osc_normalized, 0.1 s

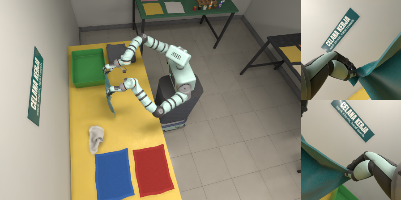R 705 -34 376, 50 3 -87, 87 0 50, 0, tips 13 32 104, 19 41 105, 3 40 106. L 703 168 376, 53 4 -85, -85 -6 -53, 0, tips 11 -34 104, 18 -45 105, 3 -45 107. Base. Camera 671 890 1532, -20 -46 -87, -97 24 9

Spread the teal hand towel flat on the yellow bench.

[0.077, -0.070, -0.005, -0.006, -0.009, -0.001, 0.99, 0.000, 0.000, 0.000, 0.000, 0.000, 0.000, 0.000, 0.000, 0.000, 0.079, -0.072, -0.006, 0.000, 0.000, 0.000, 1.00, 0.000, 0.000, 0.000, 0.000, 0.000, 0.000, 0.000, 0.000, 0.000, 0.000, 0.000, 0.000]
